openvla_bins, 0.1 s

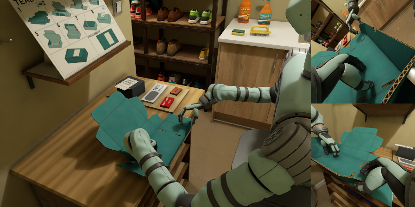R 144 94 1139, -25 97 -4, -94 -24 23, 29, tips 13 20 103, 17 60 105, 3 63 104. L -16 221 1012, 4 82 56, -30 55 -78, 40, tips 12 -13 104, 18 -65 105, 3 -66 105. Base. Camera 767, -4 -83 -56

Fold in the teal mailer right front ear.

118 126 125 128 128 128 131 128 127 129 128 128 128 128 128 128 128 128 128 128 128 128 136 128 128 128 128 128 128 128 128 128 128 128 128
